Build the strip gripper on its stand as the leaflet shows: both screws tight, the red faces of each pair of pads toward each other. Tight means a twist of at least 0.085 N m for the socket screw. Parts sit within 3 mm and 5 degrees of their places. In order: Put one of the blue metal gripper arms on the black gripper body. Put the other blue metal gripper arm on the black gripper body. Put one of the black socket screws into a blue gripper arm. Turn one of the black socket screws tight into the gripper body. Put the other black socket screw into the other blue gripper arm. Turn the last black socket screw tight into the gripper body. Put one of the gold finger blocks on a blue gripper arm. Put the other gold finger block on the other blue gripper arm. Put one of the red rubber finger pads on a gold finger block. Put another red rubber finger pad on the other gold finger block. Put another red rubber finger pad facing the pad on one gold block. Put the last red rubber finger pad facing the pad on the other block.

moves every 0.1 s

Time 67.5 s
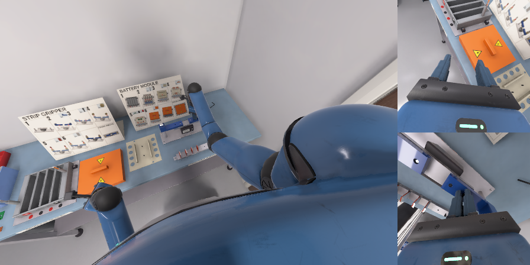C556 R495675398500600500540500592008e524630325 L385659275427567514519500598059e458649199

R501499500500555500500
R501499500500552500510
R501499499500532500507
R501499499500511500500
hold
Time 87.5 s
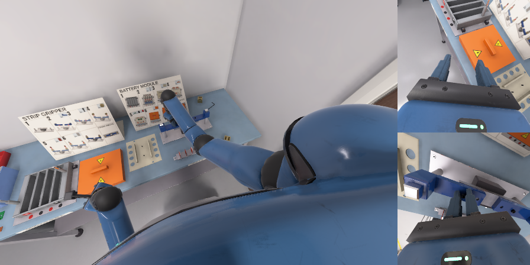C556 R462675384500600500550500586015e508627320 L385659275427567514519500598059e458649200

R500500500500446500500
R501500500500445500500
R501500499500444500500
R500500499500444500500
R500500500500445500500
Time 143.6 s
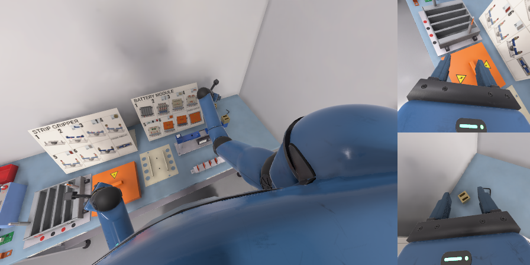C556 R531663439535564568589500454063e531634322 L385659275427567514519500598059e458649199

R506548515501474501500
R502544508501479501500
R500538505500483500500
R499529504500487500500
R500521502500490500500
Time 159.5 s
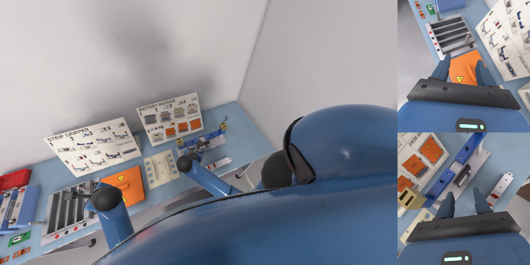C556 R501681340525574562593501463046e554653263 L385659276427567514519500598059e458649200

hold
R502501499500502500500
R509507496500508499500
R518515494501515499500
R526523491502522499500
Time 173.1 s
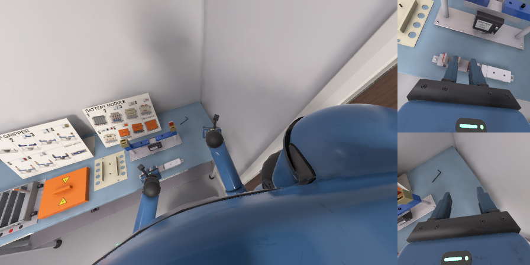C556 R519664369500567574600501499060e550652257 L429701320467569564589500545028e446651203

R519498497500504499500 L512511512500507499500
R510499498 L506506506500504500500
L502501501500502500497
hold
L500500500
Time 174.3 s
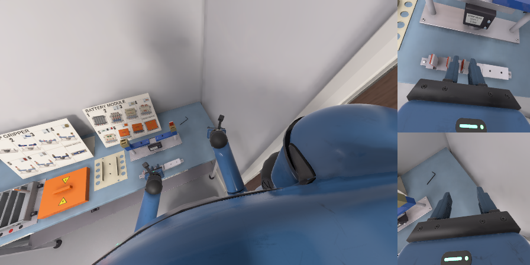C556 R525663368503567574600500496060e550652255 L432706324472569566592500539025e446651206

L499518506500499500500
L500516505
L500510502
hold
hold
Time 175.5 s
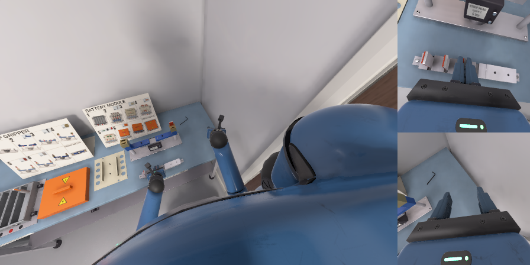C556 R525663368503567574600500496060e550652255 L432712325471569566592500540007e446652209

L500490500
L498480501500498500500
L490472507500491500500
L481467513500482500500
L474463518500475500500
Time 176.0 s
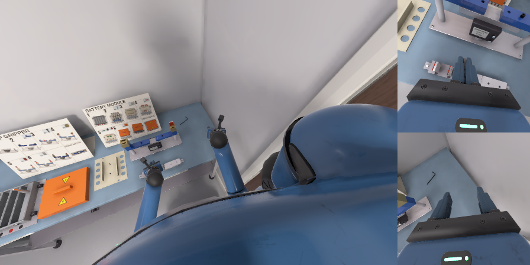C556 R525663368503567574600500496060e550652255 L428701328463570562585500552007e446653213

L470461520500470500500
L469459521500468500500
L469459521499468501500
L469460521499468501500
L470460520500468500500
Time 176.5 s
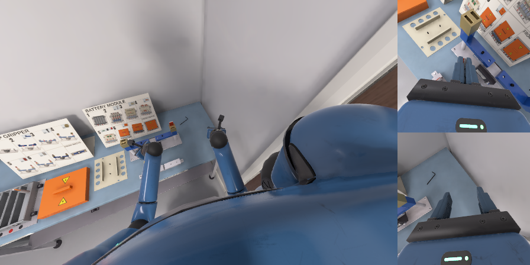C556 R525663368503567574600500495060e550652255 L410678340434570527538500593007e447651242

L470463520500468500500
L470469520500469500500
L470476521500470500500
L472484521500471500500
L476493518500475500500
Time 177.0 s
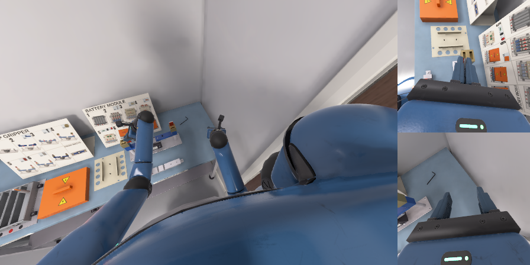C556 R525663368503567574600500495060e550652255 L395665350429570490486500599007e443636277

L479499515500480500500
L484503512500486500500
L489504509500490500500
L495503504
hold
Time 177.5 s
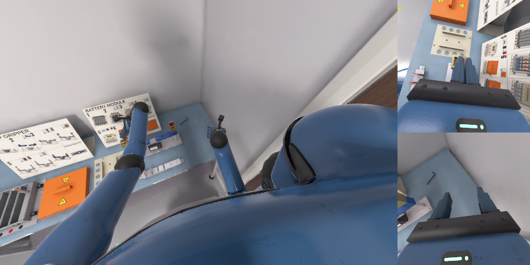C556 R525663368503567574600500496060e551652255 L387667356434569472462500592007e437620293

L500500500501500500500
hold
hold
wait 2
L497500498
L494501497
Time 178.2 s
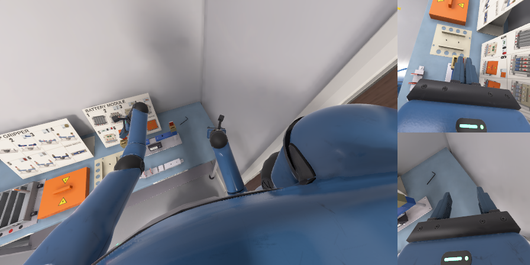C556 R525663368503567574600500496060e550652255 L386667356434570473462500592007e437621293

L493502497
L493502497
L493503497
L494503498
L496502498499500500500
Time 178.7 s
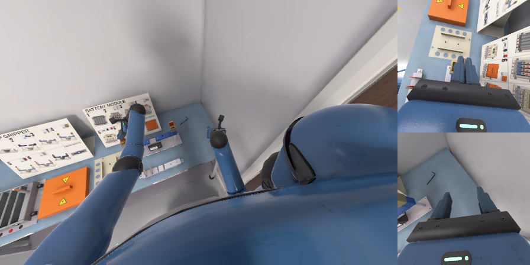C556 R525663368503567574600500496060e551652255 L383668354434569472462500592007e435621292

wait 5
L501499500
hold
hold
hold
L500501500
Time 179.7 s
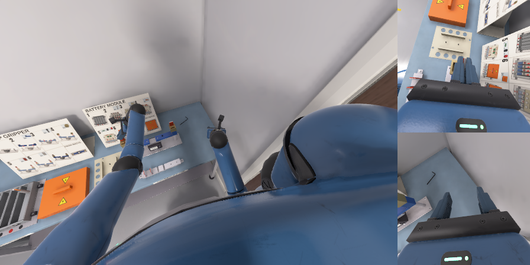C556 R525663368503567574600500496060e550652255 L383668354434569472462500592007e435621292

L500503500
L500504500
L500504500
L500504499
L500505499
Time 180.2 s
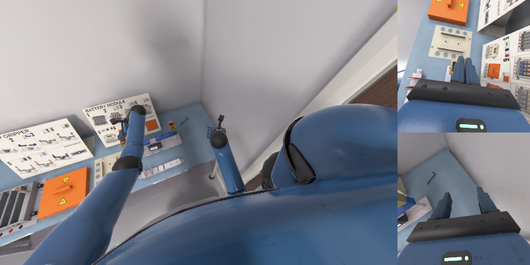C556 R525663368503567574600500496060e551652255 L383670354434569472462500592007e435621292

L500505499
L501505500
L500504500
hold
L500501500
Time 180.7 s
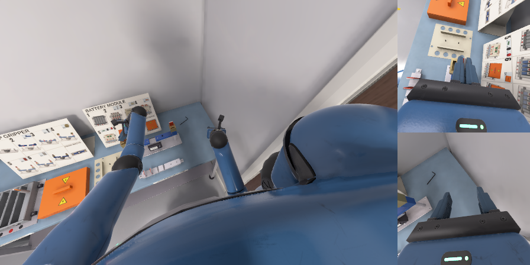C556 R525663368503567574600500496060e550652255 L383672355433569472462500592007e435621293

hold
hold
L500501500500500499511
hold
hold
hold
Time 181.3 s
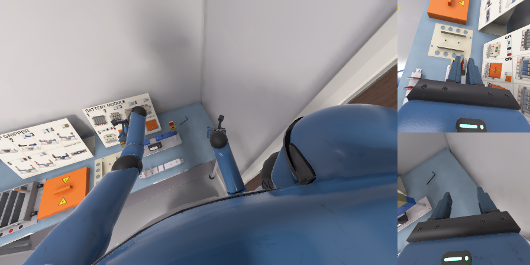C556 R525663368503567574600500496060e550652255 L383673354434570472462501592018e435621293

hold
hold
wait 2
L515494506
L529489508500500500507
L532492493
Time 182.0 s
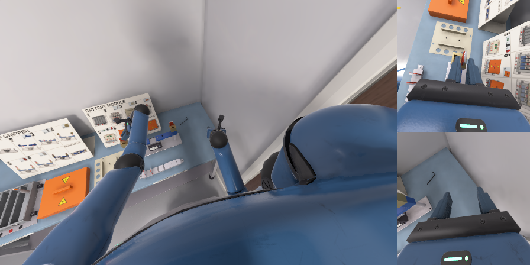C556 R525663368503567574600500495060e551652255 L389670357434570472462501592018e438620294

L530500472500500500513
L527512461
L523525458500500500505
L521535459
L520540461500499501504
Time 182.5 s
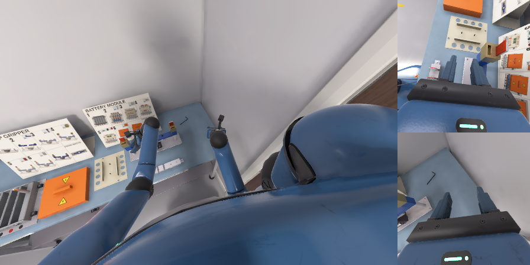C556 R525663368503567574600500496060e550652256 L403679338434570473462500593035e445638274

L520541464
L520539466499500500503
L518535469
L515530473
L511523479
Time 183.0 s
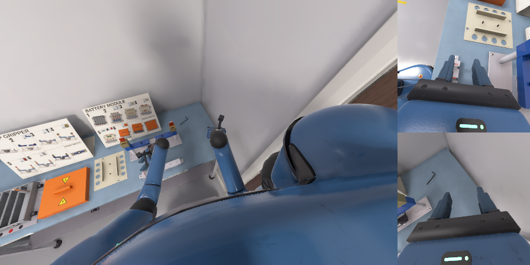C556 R525663368503567574600500496060e550652255 L413699320433569472462500592042e448647257

L508517485
L504509492
L502503497
hold
hold
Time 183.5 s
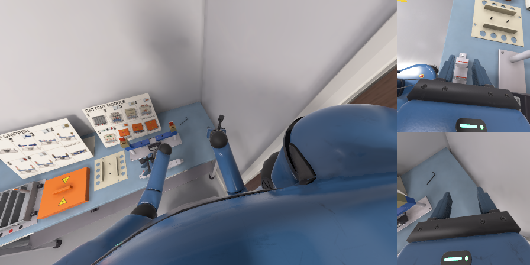C556 R525663368503567574600500496060e550652255 L416704316434569472462500592042e449648254

hold
L497508499500499500500
L495517498501499500494
L495520498
L497518499
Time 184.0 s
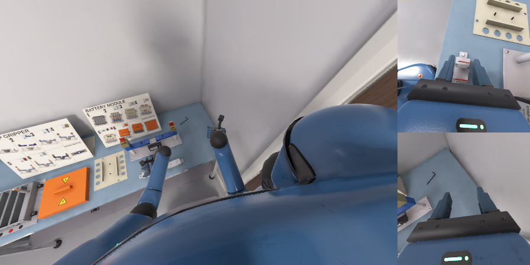C556 R525663368503567574600500496060e551652255 L414711315434570472461500592042e449648255

L499511499
hold
L500500499
L500500500500500500464
hold
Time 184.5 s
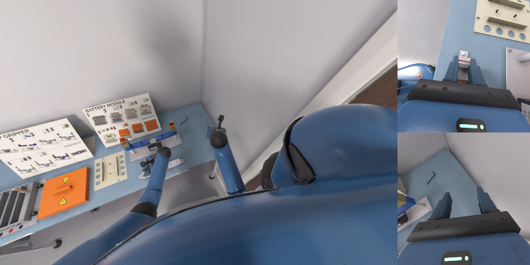C556 R525663368503567574600500496060e550652255 L414713315434570472461500592025e448648256

L500500500
hold
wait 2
L500490500
L501480502500501500500
L505472511500509500500
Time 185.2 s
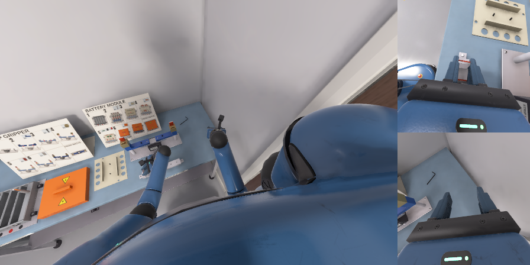C556 R525663368503567574600500496060e551652255 L414707316433570474463500593025e449648254

L511466522500518500500
L517462531500525500500
L520461536500530501500
L521460538500531501500
L522460538500531500500
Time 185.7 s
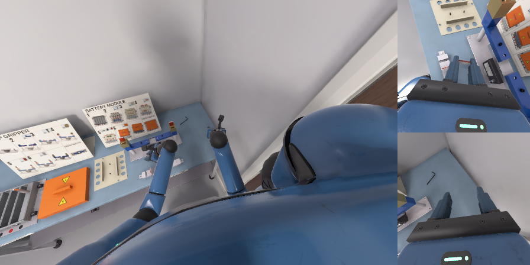C556 R525663368503567574600500496060e550652255 L424686334429570510514500599025e451649250

L522461538501532500500
L523462538501532500500
L525465539500532500500
L526468540500532500500
L527476539501531500500
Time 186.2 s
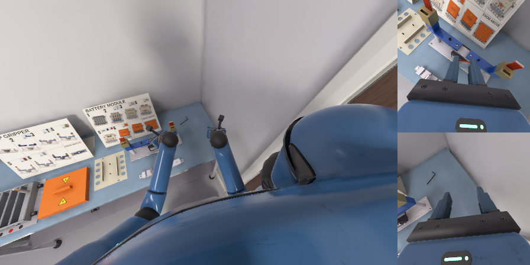C556 R525663368503567574600500496060e550652255 L438667356448570549568500574025e453649252

L526484538501530500500
L524494534501526500500
L521501528501521500500
L516505521500516500500
L511506515500512499500
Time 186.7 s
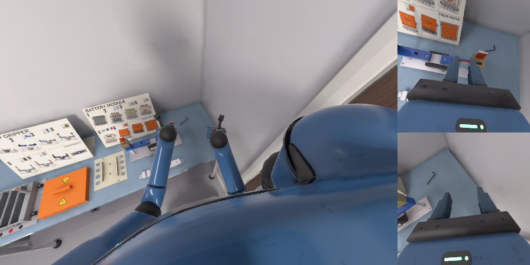C556 R525663368503567574600500496060e550652255 L449666371471569566591500541025e453647257

L506503508
L502501502500502500500
hold
hold
hold
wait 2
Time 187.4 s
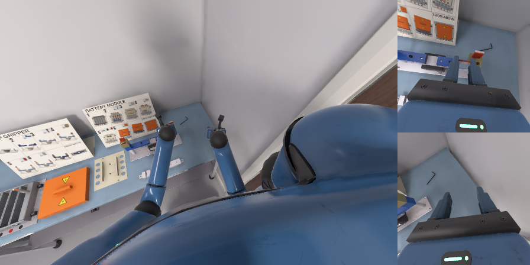C556 R525663368503567574600500496060e550652255 L450666373474569567593499537025e453647257

L505501505
L510502511500499500500
L511502513
L511503512
L511504512501500500500
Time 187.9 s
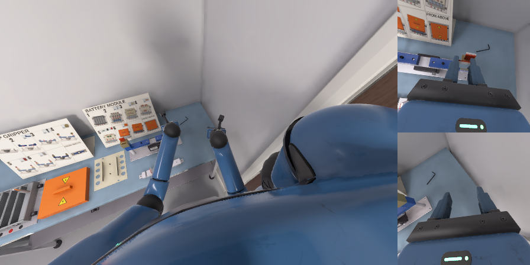C556 R525663368503567574600500495060e550652255 L455668378473569567592499538025e455644262

L511503511
L506502506
L502500502
hold
hold
L500501500
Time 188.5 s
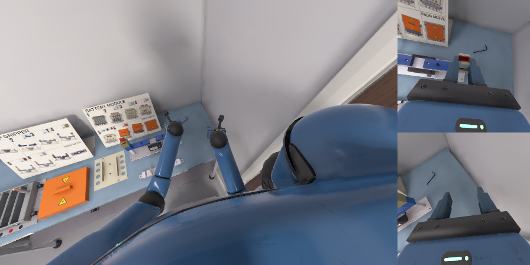C556 R525663368503567574600500496060e550652255 L457669381473569567592499538025e456643265

L500503500
L500504500
L500505499
L500506499
L499508500
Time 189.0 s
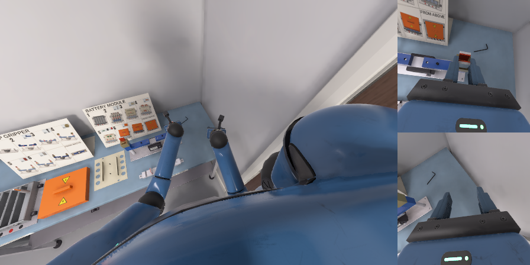C556 R525663368503567574600500496060e550652255 L457671381473569567592499538025e456643265

L499506501
L500505500
L500504500
hold
hold
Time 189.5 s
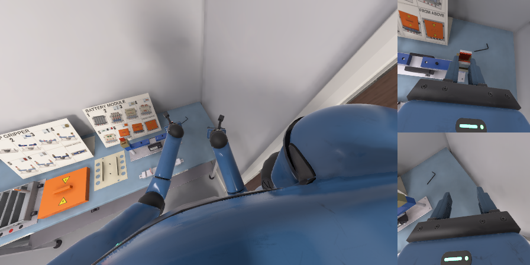C556 R525663368503567574600500496060e550652255 L457673381473568568592499538025e456643265

hold
L500500501500500500500
hold
hold
hold
L500500500
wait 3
L500500500500500500515
hold
hold
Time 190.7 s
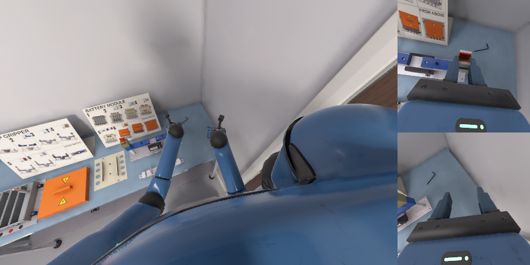C556 R525663368503567574600500496060e550652255 L457673381473568568592499538025e456643264

hold
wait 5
L499500500
hold
hold
L500497500
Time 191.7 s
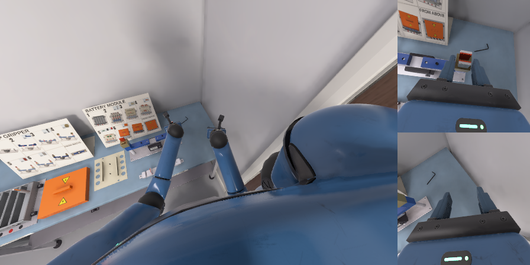C556 R525663368503567574600500496060e550652255 L457673381473568568592499538040e456643264

L500483500
L499471497499498499500
L490476480495489496500
L479490462491480492500
L475507455491473491500
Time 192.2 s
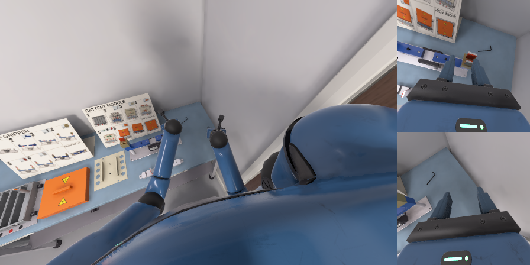C556 R525663368503567574600500496060e550652255 L453664373468575558585496552040e455644264

L475519456491470492503
L476528457492468494500
L477532459493467496500
L479535460494467499500
L480536460495467501500
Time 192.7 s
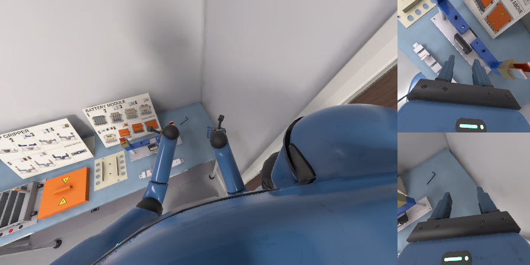C556 R525663368503567574600500496060e550652255 L440678350451584524541498591043e454646259

L479535460497467504500
L479534461498467506500
L480533462498469508500
L482530464498472509500
L485526470499477510500
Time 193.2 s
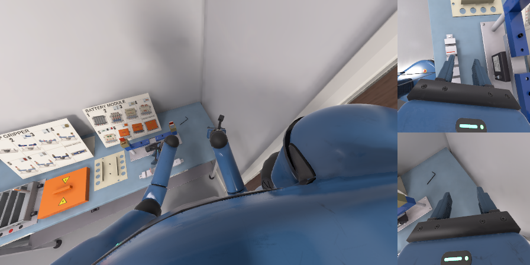C556 R525663368503567574600500496060e551652255 L429697329438578487483503599043e453646258

L488521475500482509500
L490515481500487507500
L493511486500491505500
L497506493500495503500
hold
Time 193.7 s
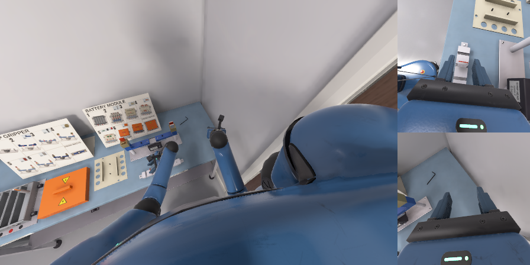C556 R525663368503567574600500496060e550652255 L425705320434570473461500592043e452646259

L500499500
hold
hold
L497508499
L495517499500500500493
L495520499
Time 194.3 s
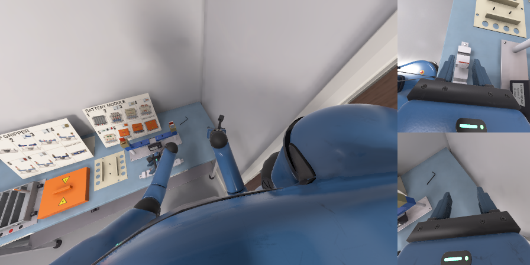C556 R525663368503567574600500496060e550652255 L424707319434570472461500592043e452646260

L497517499
L498510499
L500503500500501500500
hold
L500500499500500500464
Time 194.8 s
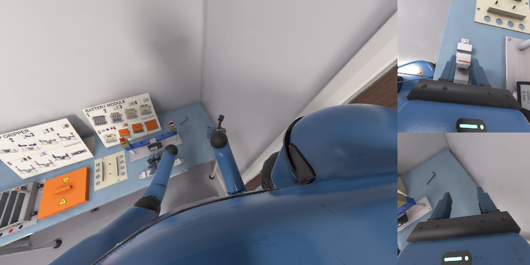C556 R525663368503567574600500496060e550652255 L423713319434569472462500592036e452645261

hold
hold
hold
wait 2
L500491500
L500481501500501500500
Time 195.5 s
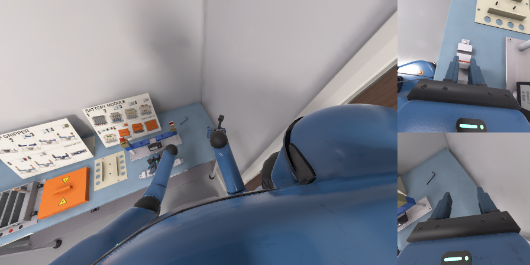C556 R525663368503567574600500496060e550652255 L423712319434569472461500592025e452646260

L500476507500507500500
L499477514500514500500
L499481516500517500500
L500484516500517501500
L500487514500515501500
